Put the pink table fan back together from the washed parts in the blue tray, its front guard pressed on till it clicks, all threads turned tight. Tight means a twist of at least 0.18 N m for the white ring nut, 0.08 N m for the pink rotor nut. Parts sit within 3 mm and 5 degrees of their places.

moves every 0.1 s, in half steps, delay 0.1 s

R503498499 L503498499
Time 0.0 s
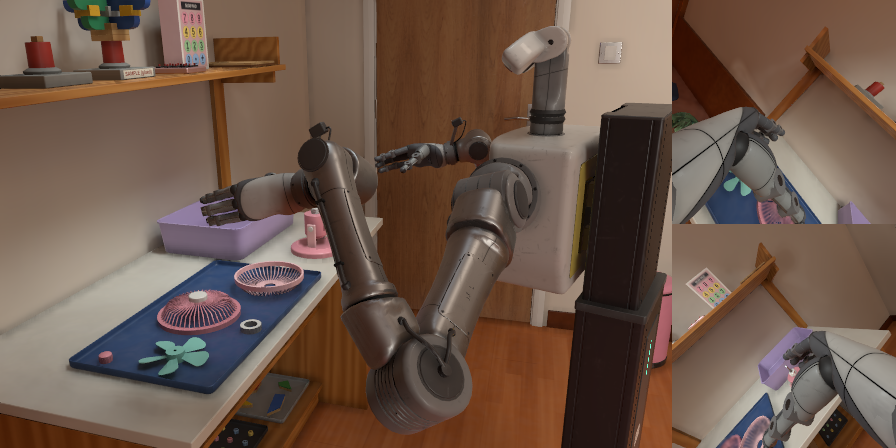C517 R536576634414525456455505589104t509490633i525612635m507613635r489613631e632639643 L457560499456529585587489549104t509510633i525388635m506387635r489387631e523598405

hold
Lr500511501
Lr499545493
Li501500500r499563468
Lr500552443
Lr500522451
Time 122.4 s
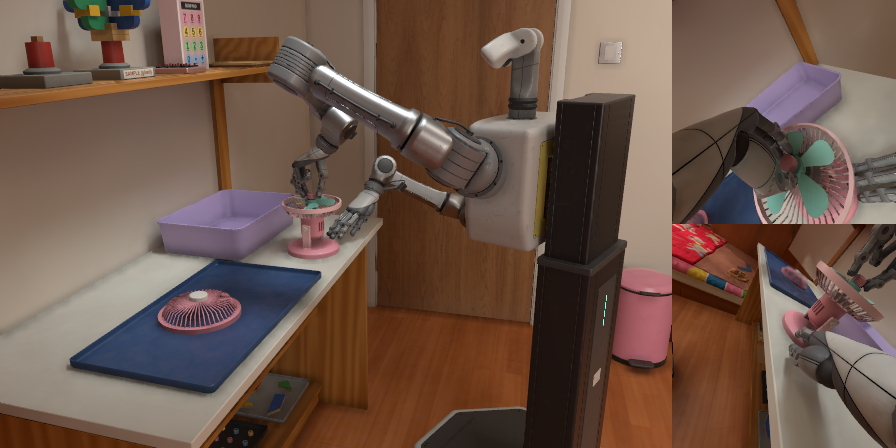C517 R518644683496600497426495433039t530605601i529655604m505666610r481657605e613630699 L481600656501600501597499477030t515473634i526427635m507427636r489454563e482508576

L500500500497380501500t500499500r500501506e536514607
L501500498497382501500r500502505
L501498498497382501500r500502504
L501500498497382501500
L499500497497382501500
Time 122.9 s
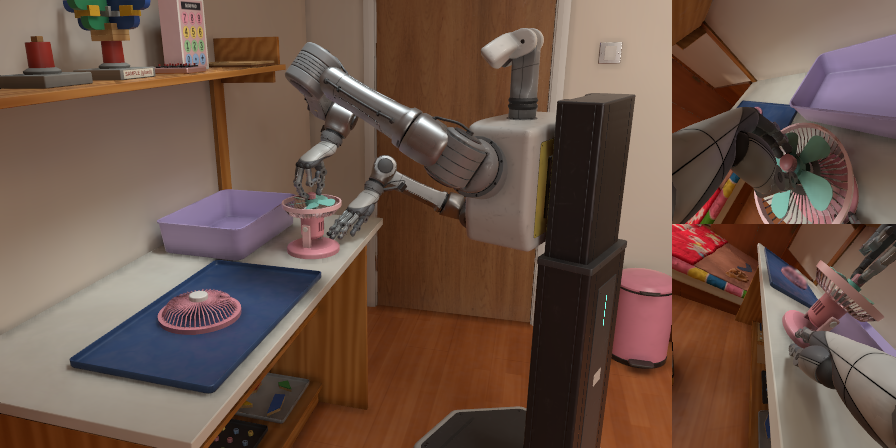C517 R518644683496600497426495433039t530605601i529655604m505666610r481657605e613630699 L481600656500600501568499574030t515472634i525427635m507426636r489456571e488515597

L501500498499382502500r500500501e500552542
L501500498500382500500
L499502497500382500500
Rm500488513 L498502496501384498500
L499500497501384498500e470542480
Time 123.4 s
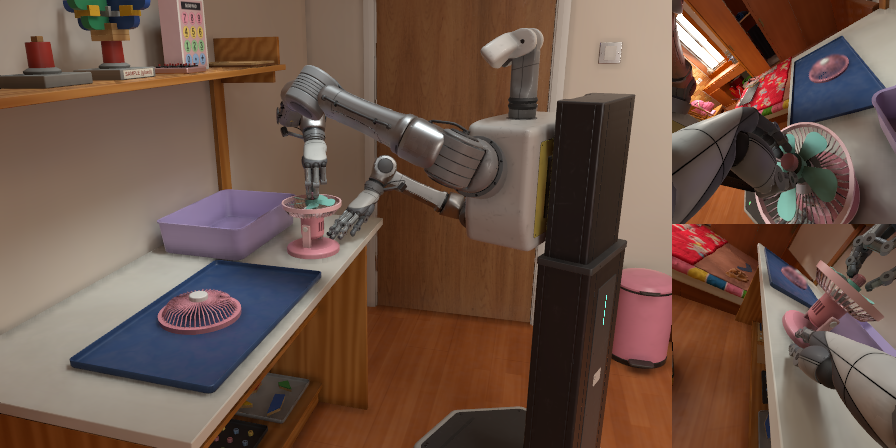C517 R518644683496600497426495433039t530605601i529655604m505666610r481657605e613630699 L481600656499600500469500595030t515472634i525427635m507426636r489456571e485528602

L499500497501382498500
Rm500487513 L499500497501380498500
Rm500486513 L498500496501382498500
L498498496501382498500e462496411
L499498497501382498500
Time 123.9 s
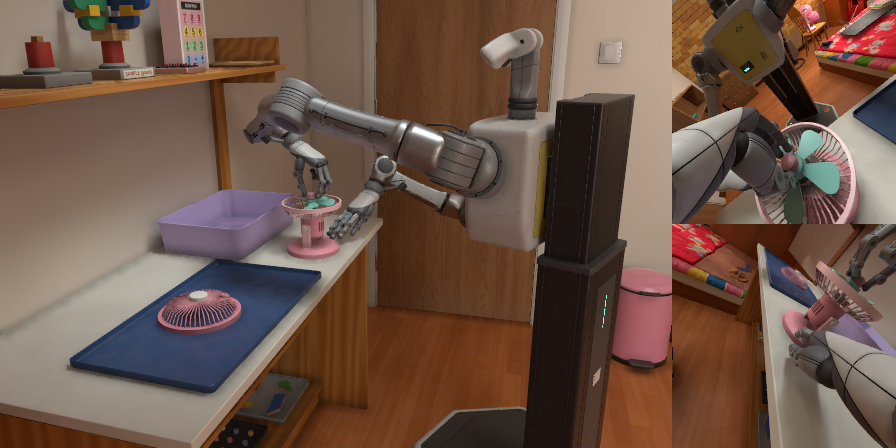C517 R518644683495600497426495433039t530605601i529655604m505665611r481657605e613630699 L481600656499600499402499520030t515472634i525427635m507426636r489456571e476531585

Rm500489511 L499498497503380499500
L499498497503382499500e483472391
L499498497506384499500
Rm500489511 L501498498506402499500
Rm500489510 L501498498503426499500
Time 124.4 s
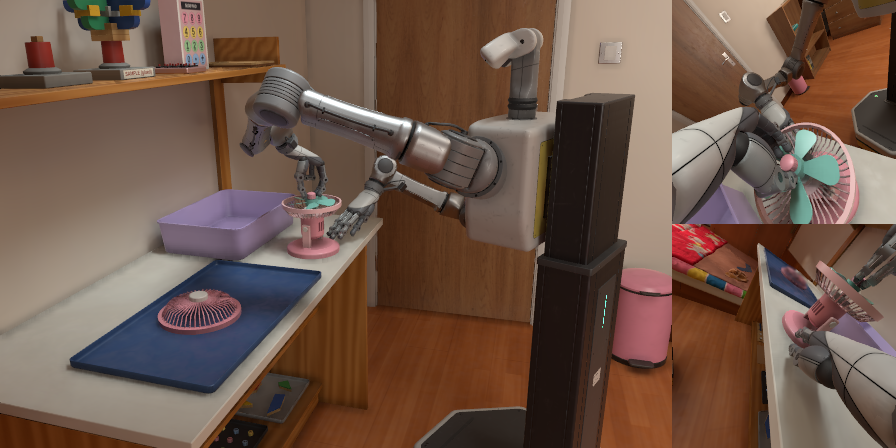C517 R518644683496600497426495433039t530605601i529655604m505666610r481657605e613630699 L481600656500600499431499428030t515472634i525427635m507426636r489456571e472523560

L500498500503458499500
hold
Rm500489511
hold
Rm500488512 L503498499
hold
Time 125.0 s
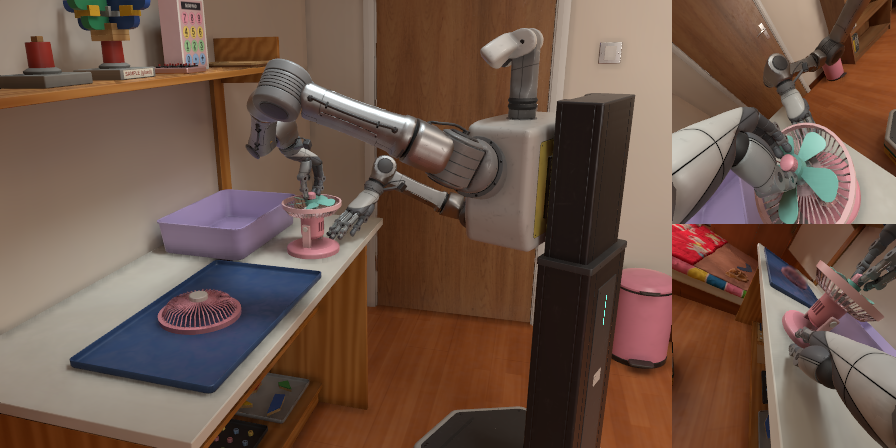C517 R518644683496600497426495433039t530605601i529655604m505666610r481657605e613630699 L481600656500600500446500416030t515472634i525427635m507426636r489456571e473520556

Rm500489511
hold
Lt501497500i500503500m500504500
Lt501495500i500505500m500506500
Rm500489512 Lm500506499
Lt500501500i500505500m500506499
Li500505500m500505500
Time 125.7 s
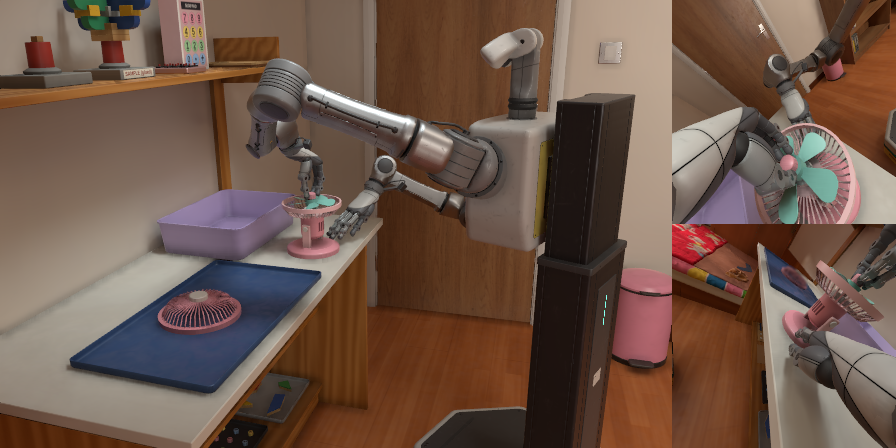C517 R518644683496600497426495433039t530605601i529655604m505666610r481657605e613630699 L481600656500600500445500416021t515470634i525432635m507433635r489456571e473520556

Rm500490510 Li500505500m501500500
Rm500488511 Lt500495499i500501499m500501499
Lt501488498i499502499m500503498r500500498
Rm500489511 Lt501487497i499504498m499505498r500500497
Lt501489497r500500497
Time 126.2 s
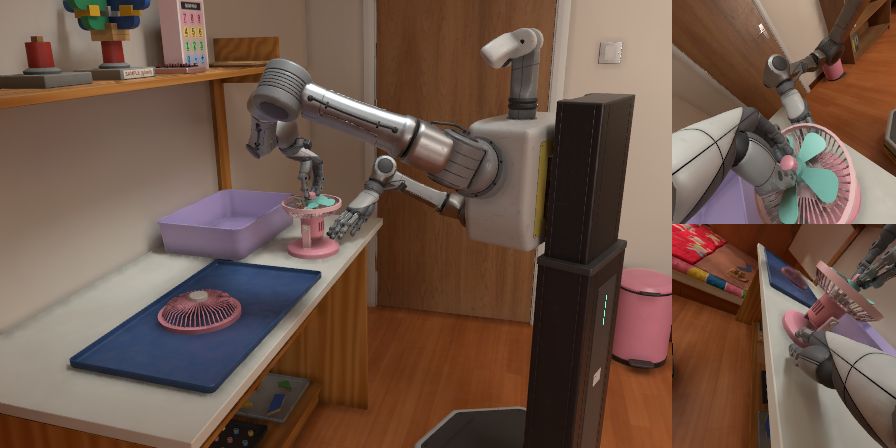C517 R518644683496600497426495433039t530605601i529655604m505665610r481657605e613630699 L481600656500600500445500416019t515469634i525433635m507434635r489456570e473520556

L501500498500514500500t501489497i499506498m500506498r500500497
L501498498500538500500t501489497r500500497
L501498498500568500500t501489497r500500497
L500500500500596500500t501488497i499507498r500500497e497538583
L500500500500612500500t501486497i499508498m499507497r500499497
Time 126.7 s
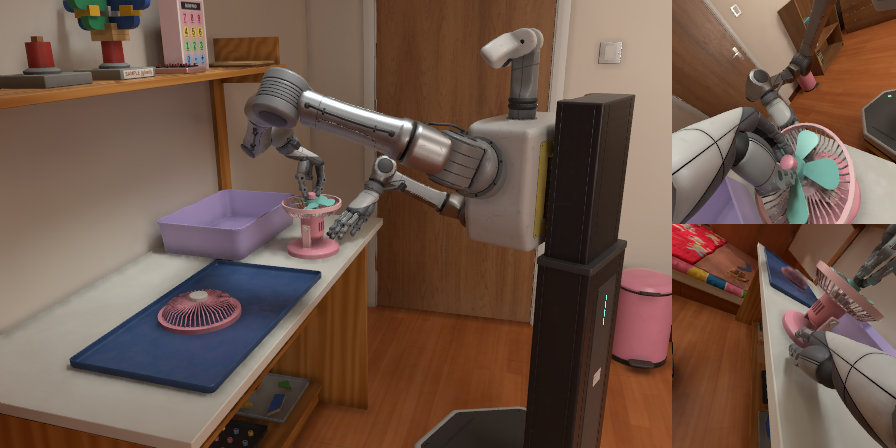C517 R518644683496600497426495433039t530605601i529655604m505666610r481657605e613630699 L481600656500600501414500449018t516468634i526434635m507434635r489456565e472526565

L502498501499616502500t501485496m499508497r500499497
Rm499489511 L502500501499616502500t501485496r500499497
L502500501497618501500t501486496r500499498
L503500499497618501500t501486496i498508497
L503498499498618503500t501486496r500498499e547494593
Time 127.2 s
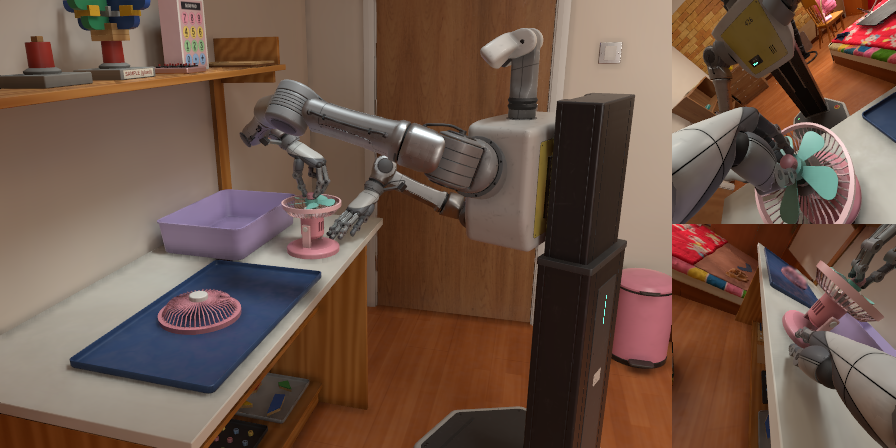C517 R518644683496600497426495433039t530605601i529655604m504666610r481657605e613630699 L481600656501600501413501549017t516468634i526434635m506435635r489455561e478533591

L502498501499618504500t501486496
Rm500488511 L502498501498618503500t501486496
L503498499499618502500t500486496
L503498499499618502500t500486496e532456520
Rm500488512 L501498498501618503500t500486496
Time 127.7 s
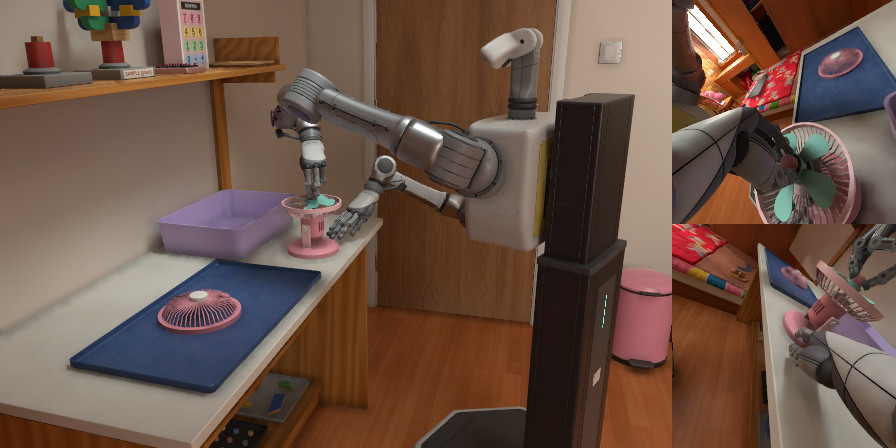C517 R518645683496600497426495433039t530605601i529655604m505665610r481657605e613630699 L481600656501600500500500600017t516467634i526434635m506435635r489453560e487525602

Rm500487512 L501498498501618503500t500486496
L500498500501618503500t500486496
Rm500487513 L502498501501618503500t500486496e500452461
Rm500488512 L503498499502618501500t500486496
L501500498500618500500t500486496
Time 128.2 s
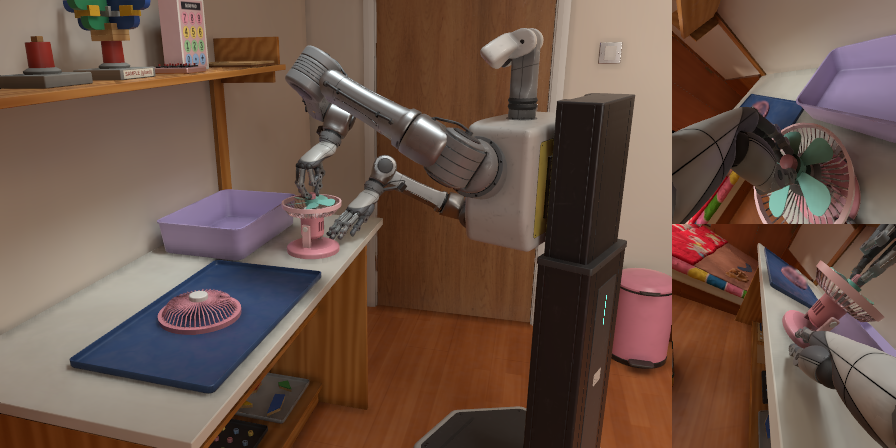C517 R518644683496600497426495433039t530605601i529655604m505665610r481657605e613630699 L481600656500600500587500549017t516467634i525434635m506435635r489453560e487512593

Rm500488513 L501500498500620500500t500486496e475476417
L501498498503620499500t499486496
L501498498503618499500t499486496
Rm500489511 L501500498503618499500t499486496e462518389
L503500499503608499500t499486496
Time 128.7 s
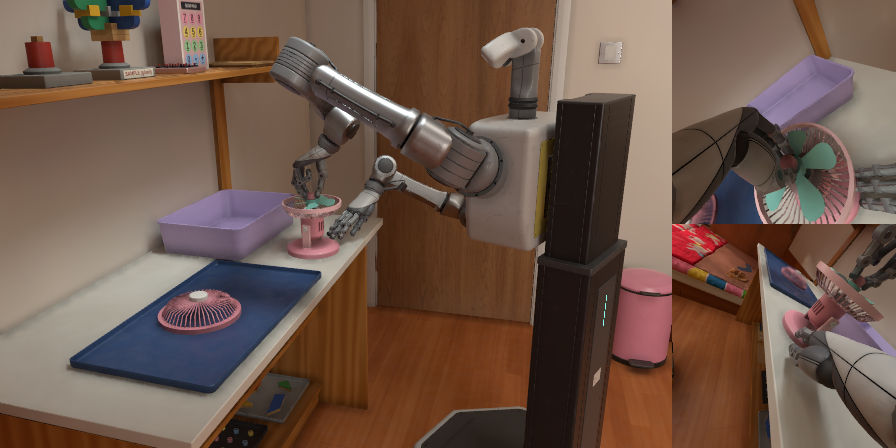C517 R518644683496600497426495433039t530605601i529655604m505666611r481657605e613630699 L481600656499600499585500448017t516467634i525434635m506435635r489453560e479510569

L503498499504588498500t499486496i499508498
L501498498504558498500t499486496
L503498499504528498500t499486496
Rm500489510 Lt499486496m501507497
Lt499486496
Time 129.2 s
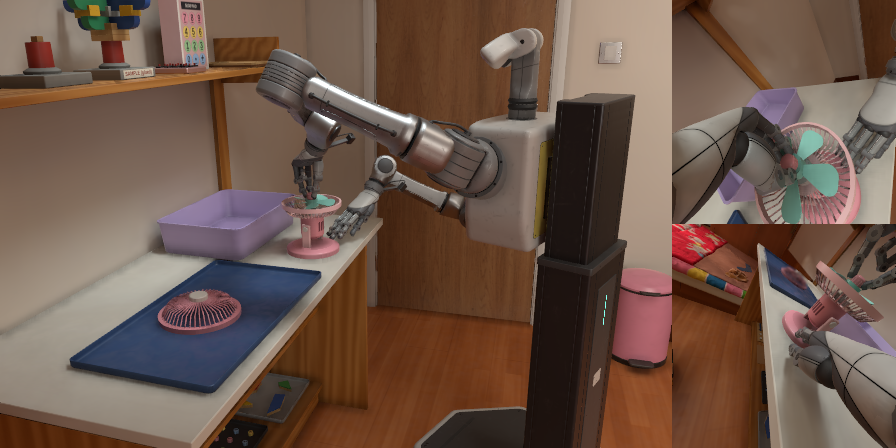C517 R518644683495600497426495433039t530605601i529655604m505665611r481657605e613630699 L481600656500600500554500416017t516467634i526433636m506436635r489453560e476515556

Lt498487496i498509497
Lt499493498i499505498m500503498
L504500501t500499500i500501500m499500500
Lt500501500i500499500m500499500
Rm499489511
Lt500501500i500499500m500499500
Lt500501500i500499500m500498500
L499486494500498500500t499505500i500495500m500494500
Rm499489511 L491462482500492500500t499508500i500491500m501488500r500502505
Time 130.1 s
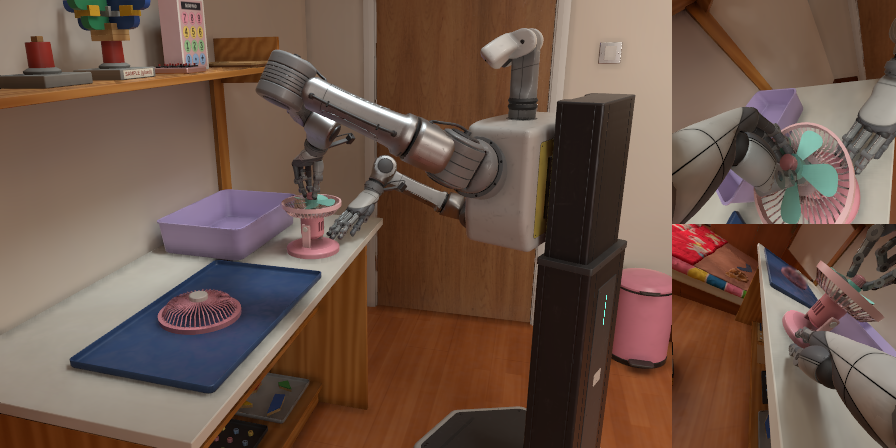C517 R518645683496600497426495433039t530605601i529655604m505666610r481657605e613630699 L481599656500600500555500416024t515471634i526430636m505431635r489453560e476515556

L476454454501480503500t498510500i500489500m501486500e512474457
L457474417502466508500t499508500i500491500m501489500r500501506e513476439
L444492394506454519500m501495500r500501506
Rm500489511 L440502386510450528500t500501500r500501505
L442504387510450538500
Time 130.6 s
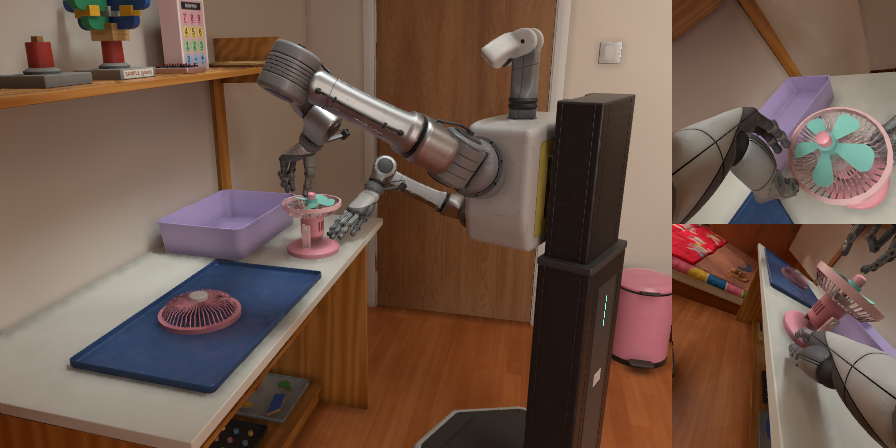C517 R518644683496600497426495433039t530605601i529655604m504666610r481657605e613630699 L469594635488599504577512437048t513481634i526418636m507417635r489456570e479510539

L443506388509450543500r500501502
L444506391509452543500
L441510391508452537500e496516485
L438514392506450526500e496518481
L437516391505450513500e498522467
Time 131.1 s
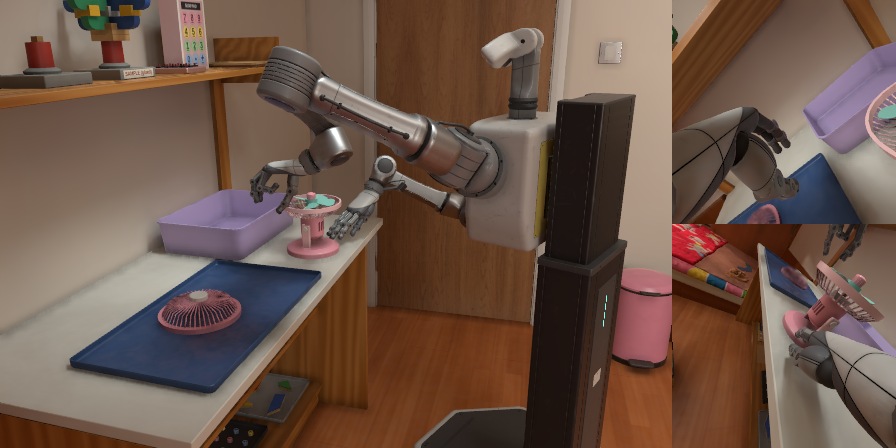C517 R518644683496600497426495433039t530605601i529655604m505666610r481657605e613630699 L452595607457590500587542476047t513481634i526418636m507417635r489457571e479514529

L437520391507452500500
L434526391509452487500
L432532390511450474500
L433536393515450464500
L433540396517452461500
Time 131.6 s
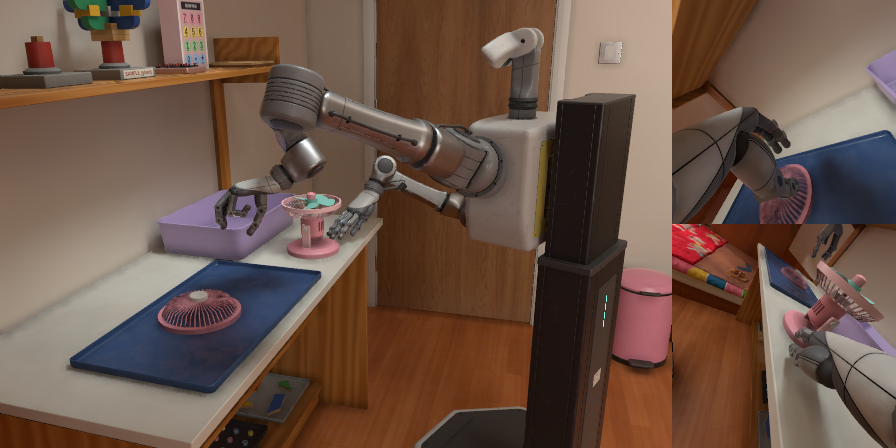C517 R518644683496600497426495433039t530605601i529655604m505666610r481657605e613630699 L436603578474596492594527520047t513481634i526418636m507417635r489457571e482522510

L434544394518452464500
L437548398516452470500e509520472
L440554403512452479500e498518492
L454556422508460488500e490514508
Rm500490511 L472558449502474497500
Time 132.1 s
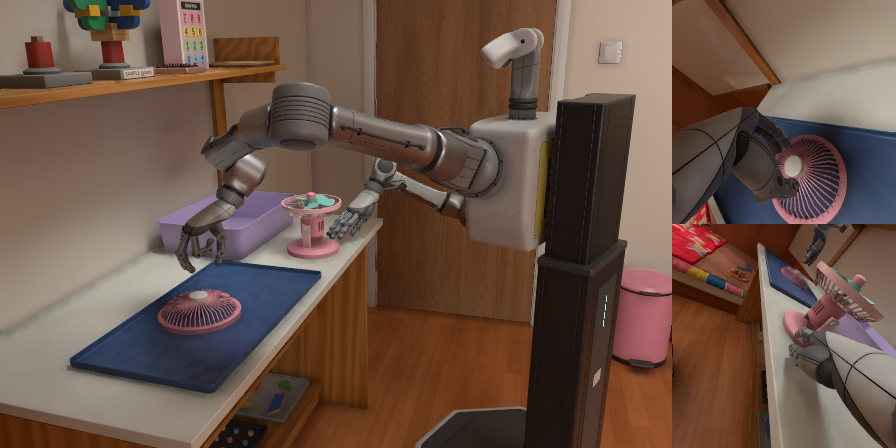C517 R518644683496600497426495433039t530605601i529655604m505665610r481657605e613630699 L420619552501600501579499561047t513481634i526418636m507417635r489457571e484528503

L487544477500488500500
L498522492
Rm499491510
Rm499489511 L502496501499500502500
Rm499487512 L502496501
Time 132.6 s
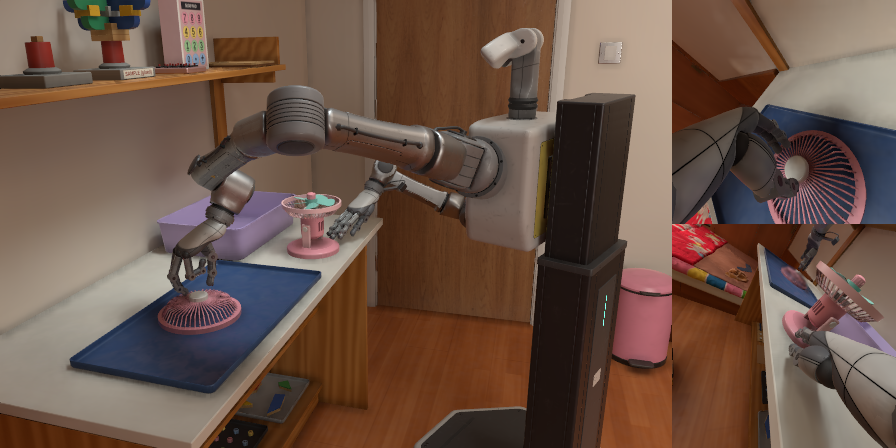C517 R518644683495600497426495433039t530605601i529655604m505666611r481657605e613630699 L419623550500600500577500563047t513481634i526418636m507417635r489457571e483529504

Rm500486513
Rm500490510
Rm500491509
L502498501
Rm499491509
Rm499491509
L502498501
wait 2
L503512502
Rm499491509 L504526505
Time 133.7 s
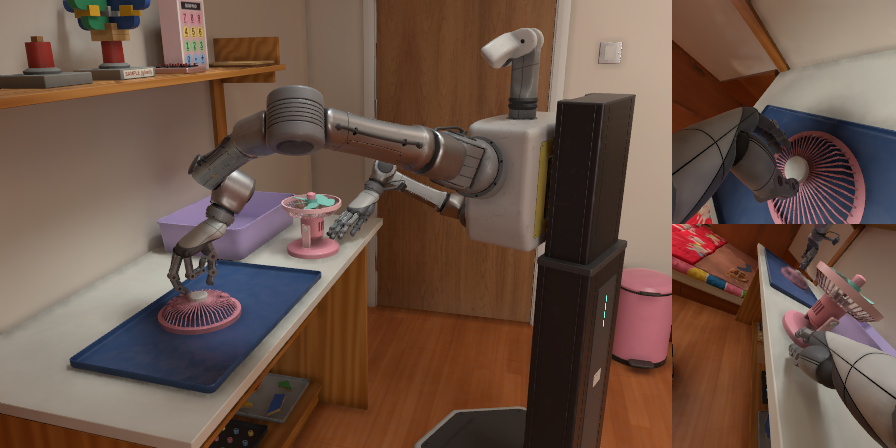C517 R518644683496600497426495433039t530605601i529655604m505666610r481657605e613630699 L419623550500600500577500563047t513481634i526418636m507417635r489457571e482529505

L505528503
L503522499
L502510501
hold
hold
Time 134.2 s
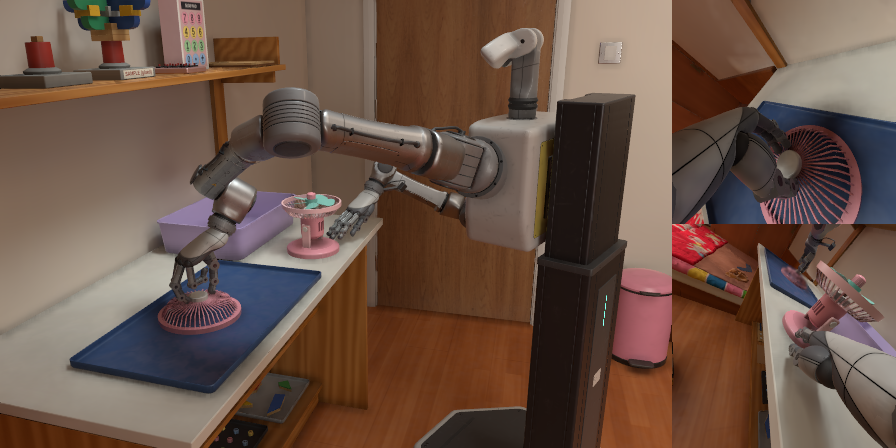C517 R518644683496600497426495433039t530605601i529655604m505666610r481657605e613630699 L420629551500600500577500563047t513481634i526418636m507417635r489457571e481530507

hold
Lt501496500i500504500m500503500
Rm500491509 Lt501495500i500506500m500505500
Lt501495500i500506500m500505500
Lt501496500i500506500m500505500
Lt501496500i500506500m500505500
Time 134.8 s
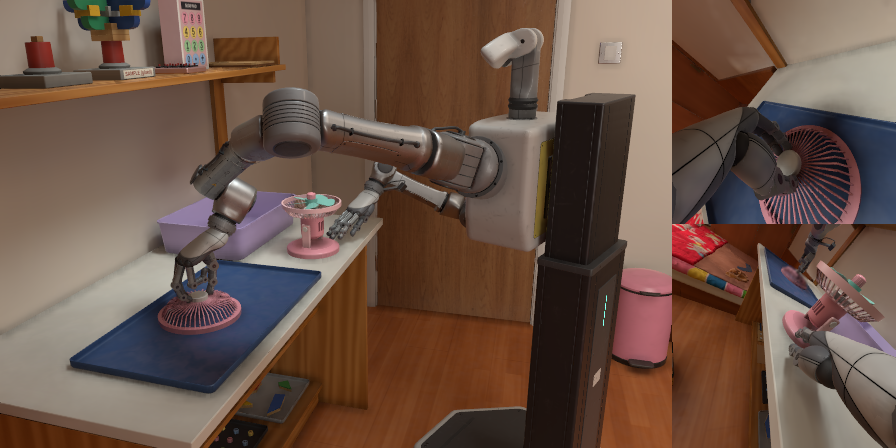C517 R518644683496600497426495433039t530605601i529655604m505666610r481657605e613630699 L420629551500600500577500563036t514476634i526424636m507423635r489457571e481530507

Lt500501500i500501500m500505500
L503500499t500496499i499503499m500501499
Lt501488497i499506498m500503498r500500497
Lt502483496i499508498m500505498
Lt501484496r500500497
L500484500t501485497i499508498m500506498r500500497
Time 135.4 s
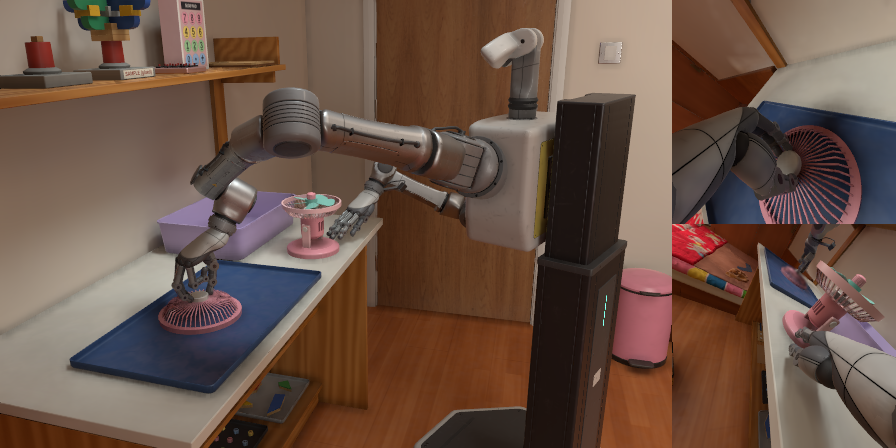C517 R518644683496600497426495433039t530605601i529655604m505666610r481657605e613630699 L420629551500600500577500563033t514475634i526426635m507425635r489457568e481530507

L500460500t501485497r500500497
L502440501t501484497i499509498m499507498r500500497
Rm499491510 L503430499t501484496r500499497
L503444499t501483496r500499497
L502472501t501483496r500499497
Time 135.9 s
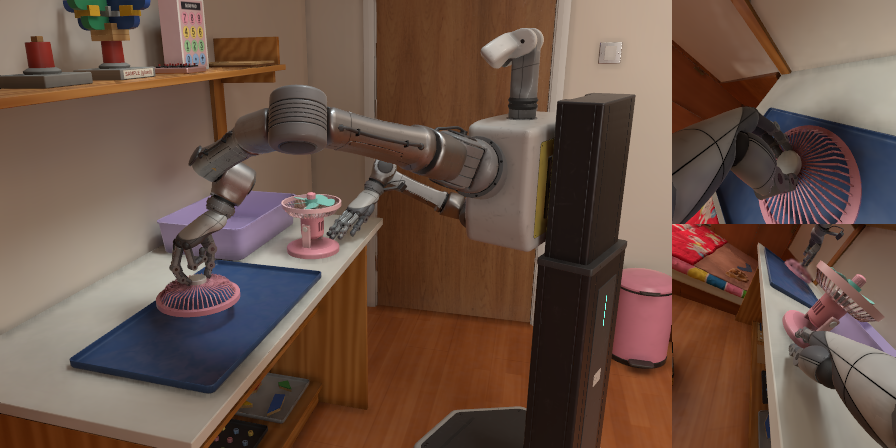C517 R518644683496600497426495433039t530605601i529655604m505666610r481657605e613630699 L420616551500600500577500563033t515474634i526426636m506425635r489456563e485528502

Lt501483496m500507498
Rm500491509 Lt501483496r500499498
Lt501483496i498510498
L507482507t501483496r500498499
Rm499491509 L512456521500504500500t501483496
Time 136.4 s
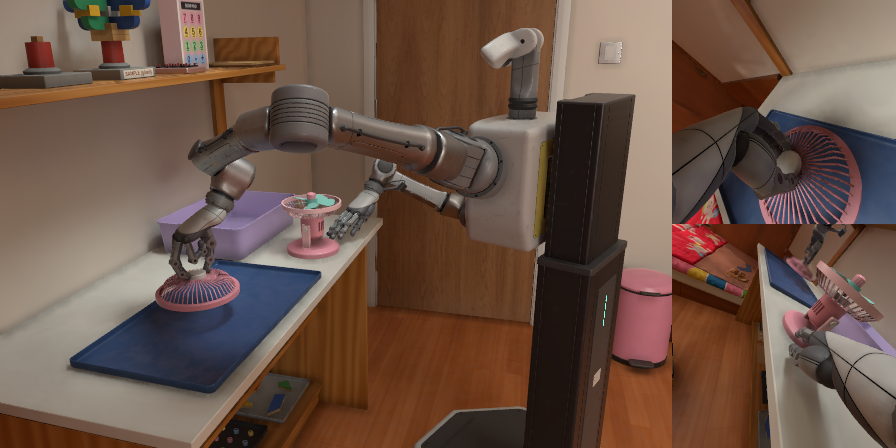C517 R518644683496600497426495433039t530605601i529655604m505666610r481657605e613630699 L420614551500600500577500563033t515474634i526426636m507425635r489454561e485528502

L524432543500508500500t501483496
L538420565500512500500t501483496
L548422582500514500500t501483496e496470527
L556432592500516500500t501483496e490466542
L557446600500516500500t501483496
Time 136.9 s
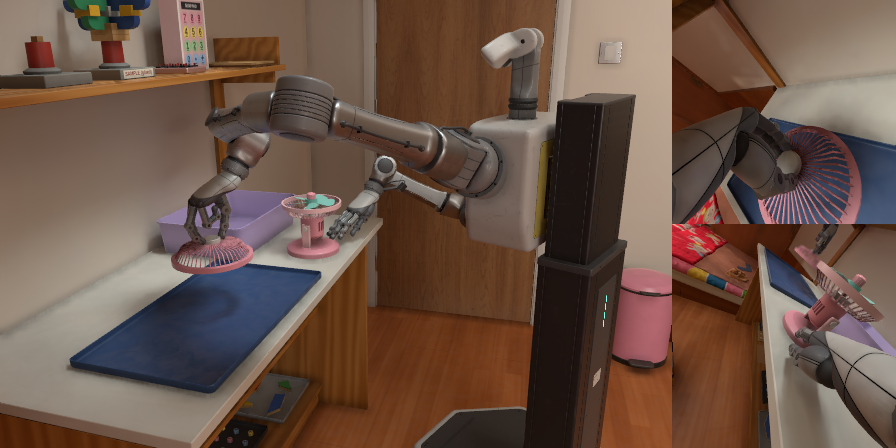C517 R518644683496600497426495433039t530605601i529655604m505666610r481657605e613630699 L430596568499600500584500555033t515474634i526426636m507425635r489453560e485522505

L561460605498516499500t501483496
L563470606498516499500t500483496
L564472607500516500500t500483496
L564472607501516498500t500483496e485466585
L563472606501516498500t500483496e489464590
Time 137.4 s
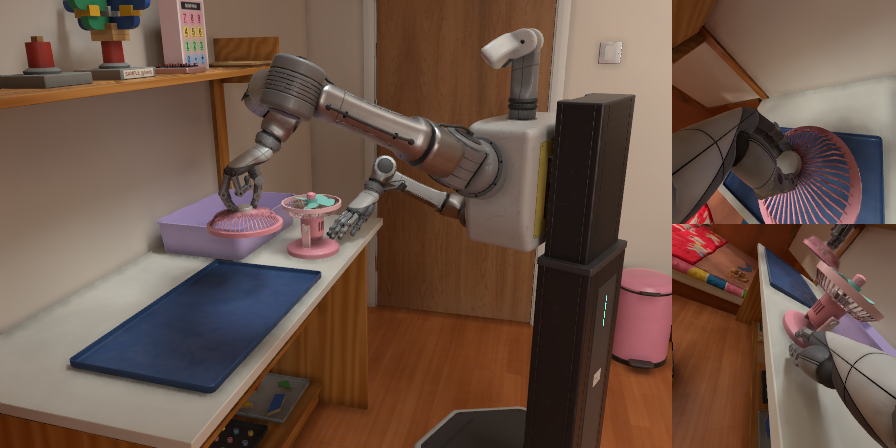C517 R518645683496600497426495433039t530605601i529655604m505666610r481657605e613630699 L446588596499600499591501542033t515474634i526426636m506425635r489453560e480514524

L563474606501516498500t500483496e491468594
L564480607501516498500t500483496e494474598
L563486609500516500500t500483496
L563490609502516501500t500483496
Rm499490510 L564494607503516499500t500483496
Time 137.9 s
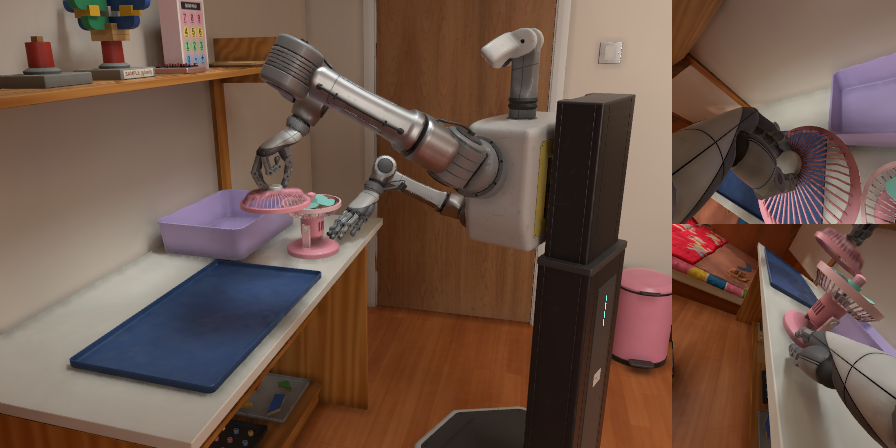C517 R518645683496600497426495433039t530605601i529655604m505666610r481657605e613630699 L462583624499600499596501529033t515474634i526426636m507425635r489453560e480507550

L564498607501518498500t500483496
L563506606501516498500t500483496e517496609
L561516605500516500500t500483496
L552526590502514501500t500483496
L539532563503510499500t500483496
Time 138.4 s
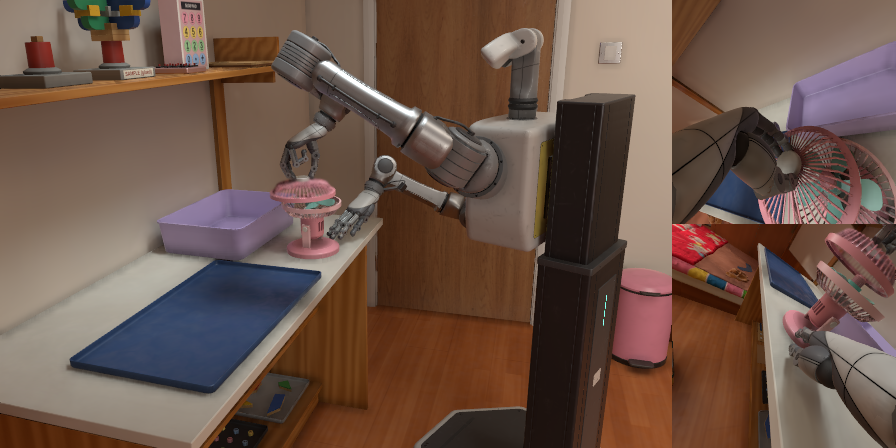C517 R518645683496600497426495433039t530605601i529655604m505666609r481657605e613630699 L478586652499600499599501515033t515474634i526426636m507425635r489453560e484507577

L521528534503506499500t500483496
L508514513t500483496
Lt500483496
Lt499483496
Rm500490511 Lt499483496
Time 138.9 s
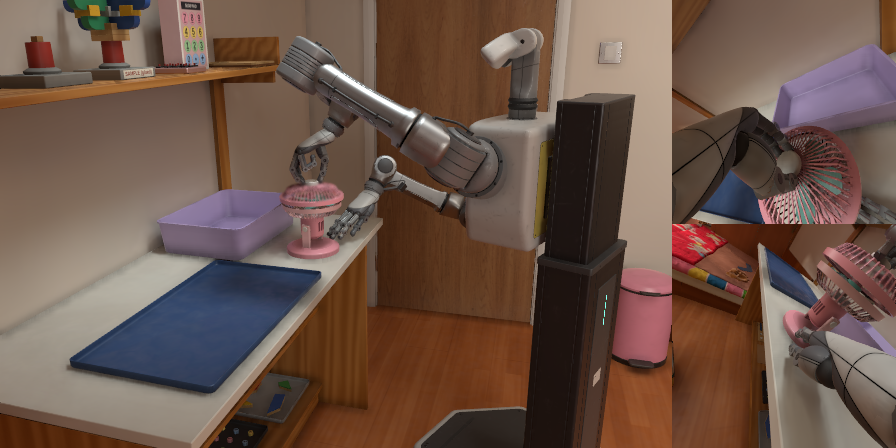C517 R518645683496600497426495433039t530605601i529655604m504666609r481657605e613630699 L481590657499600500599501512033t515474634i526426636m507425635r489453560e484509582

Rm500489511 Lt499483496
Lt499483496
Lt499483496
Lt499483496
Rm500489511 Lt499483496
Lt499483496
Lt499483496
L499500497t499483496
Lt499483496
L499500494t499483496
Lt499483496
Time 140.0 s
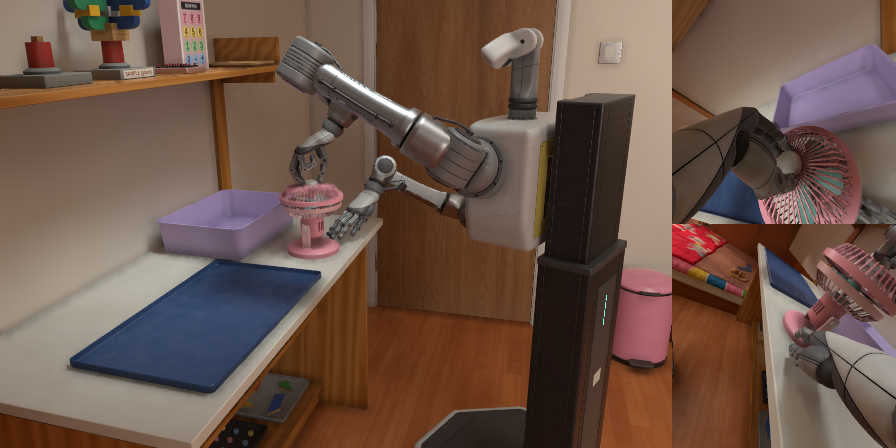C517 R518644683496600497426495433039t530605601i529655604m505666610r481657605e613630699 L481590656499600500599501512033t515474634i526426636m507425635r489453560e484509582

Lt499483496
L500498500t499484496
Lt499484496
Rm500489512 L501500498t499483496
L502504497502500501500t498483496
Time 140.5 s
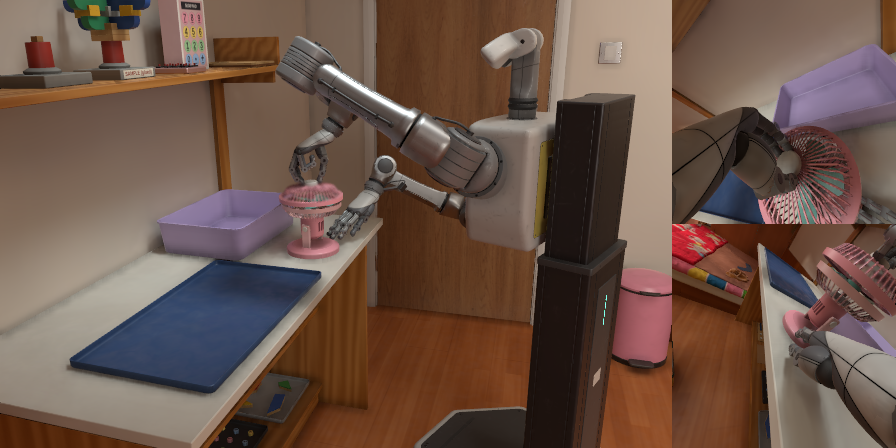C517 R518645683496600497426495433039t530605601i529655604m505666610r481657605e613630699 L481590656499600500599501512033t515474634i526426636m506425635r489453560e484509581

L501512498t498483496
L501520498t498483496
Rm499488512 L501522498t498483496
L499522497t498483496
L499524497t498483496
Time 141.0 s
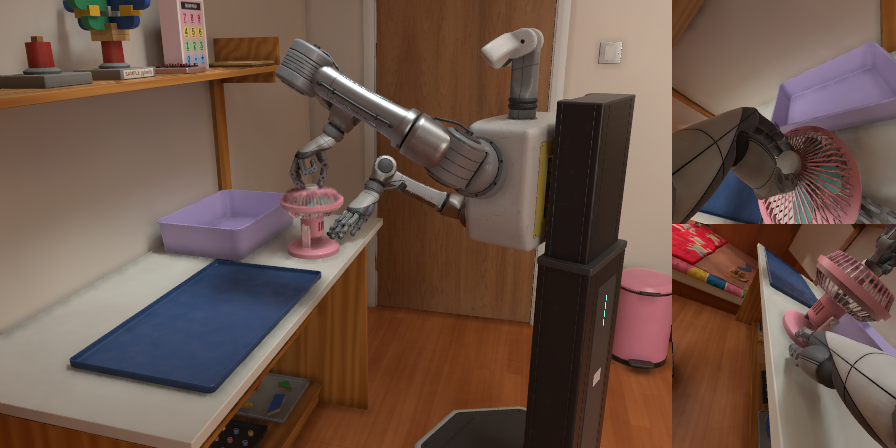C517 R518644683496600497426495433039t530605601i529655604m504666611r481657605e613630699 L481593656498600501599502512033t514474634i526426636m506425635r489453560e483511582

Rm500488511 L498532499t501483496
L498532499t501483496
Rm501489510 Lt501483496
Rm501490510 Lt501483496
Rm502490510 Lt501483496
Lt501483496
L499520497t501483496
L499510497t501483496
